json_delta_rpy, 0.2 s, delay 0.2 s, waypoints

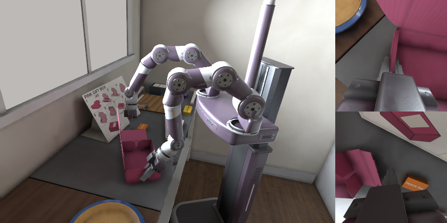R 479 -264 853, -1 17 -98, 4 -98 -17, 0. L 464 126 830, 64 4 -77, 3 -100 -2, 14. Base. Camera 570 876 1529, -23 -87 -44, -97 23 7

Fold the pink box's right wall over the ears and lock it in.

{"right": {"position": {"x": -2.6, "y": 10.9, "z": -5.0}}, "left": {"position": {"x": 2.0, "y": -0.2, "z": -2.1}, "rotation": {"roll": 0.5, "pitch": -1.4, "yaw": -0.5}, "grip": 0.12}, "base": {"forward": 0.0, "left": 0.2, "turn_left": 0.0}}
